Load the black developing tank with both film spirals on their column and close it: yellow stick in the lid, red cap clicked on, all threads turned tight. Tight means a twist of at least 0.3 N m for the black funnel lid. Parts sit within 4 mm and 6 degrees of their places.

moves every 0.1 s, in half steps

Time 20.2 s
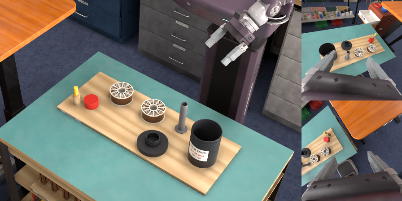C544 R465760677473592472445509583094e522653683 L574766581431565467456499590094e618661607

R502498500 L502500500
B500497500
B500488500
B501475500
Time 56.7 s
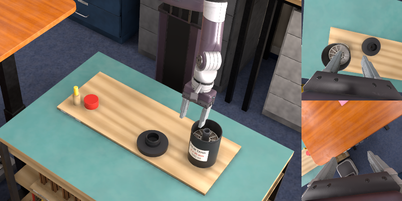C544 R410760712473592472445509583094e467653718 L554804538488598483417500556076e565690587

L420504527521524483500
L422514523517522485500
L428532521515520489500
L436554520511518493500
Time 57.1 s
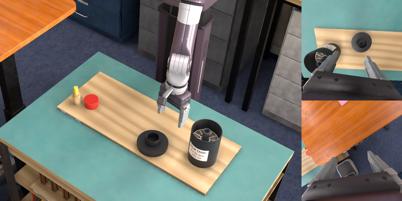C544 R410760712473592472445509583094e467653718 L538807543498600498427500569080e552697586

L447574514504514496500
L457584511500510500500
L465580510500508502500
L473566510500508502500
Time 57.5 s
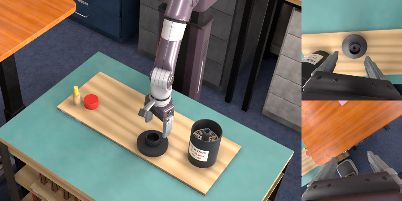C544 R410760712473592472445509583094e467653718 L528823545500600501433500574080e544712584

L481546507
L490526503498502502500
hold
hold
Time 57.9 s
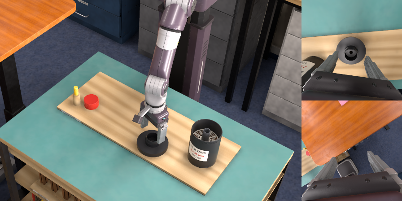C544 R410760712473592472445509583094e467653718 L525830546500600501435500576080e542718584

hold
hold
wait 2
L502502502
L504504502
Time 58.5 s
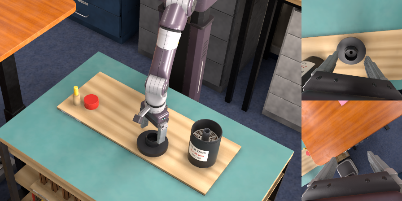C544 R410760712473592472445509583094e467653718 L525831546500600500435500576080e542718584

L504510502
L504516500
L504524502
L504528502
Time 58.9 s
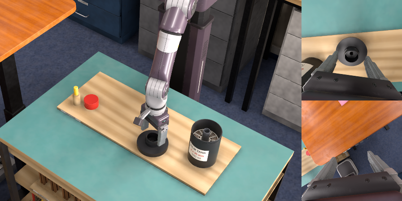C544 R410760712473592472445509583094e467653718 L526834546500600500435500576080e542722584

L504528502
L502524502
L502518502
L502512502
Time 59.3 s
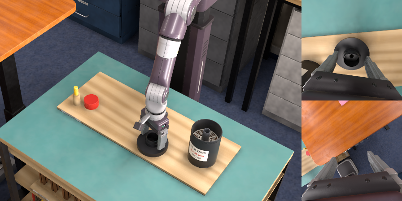C544 R410760712473592472445509583094e467653718 L526839546500600500435500576080e542727584

hold
hold
L500498500500500500464
hold
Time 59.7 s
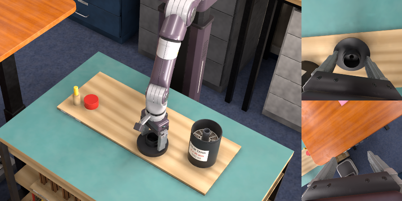C544 R410760712473592472445509583094e467653718 L526840546500600500435500576075e542727584

hold
hold
L502498502
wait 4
L502490502
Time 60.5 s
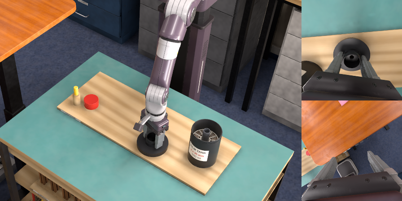C544 R410760712473592472445509583094e467653718 L526840546500600500435500576054e542727584

L502480500
L506460498498498500500
L510444499500496500500
L520426497500492500500
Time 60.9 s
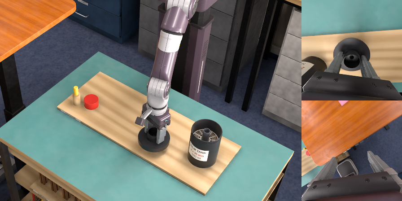C544 R410760712473592472445509583094e467653718 L527831545500600500434500575054e543720584

L530416496502488500500
L543408493502484500500
L551406491502482500500
L555406490500480500500
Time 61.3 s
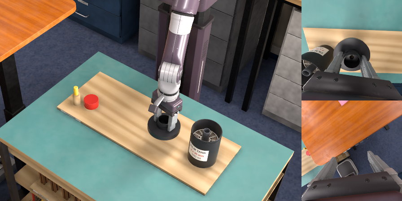C544 R410760712473592472445509583094e467653718 L536813544499600499425500567054e549703585

L555410488502478498500
L559428488502478498500
L565450488502476500500
L565478488500478500500
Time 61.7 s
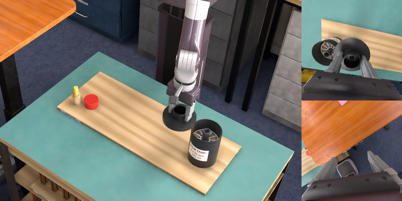C544 R410760712473592472445509583094e467653718 L548800542499600500415499553054e557692587

L559498488500480498500
L543510491500486498500
L528510494500490500500
L514506499
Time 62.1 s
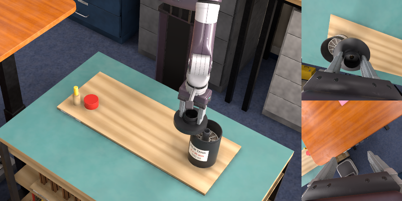C544 R410760712473592472445509583094e467653718 L556802540499600500411499545054e562693586

hold
hold
hold
hold
L508498499
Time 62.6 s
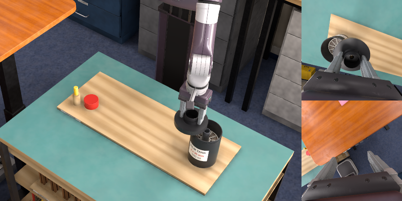C544 R410760712473592472445509583094e467653718 L556802540499600500411499545054e563694585

L518498495
L535498490
L547500485
L551502484
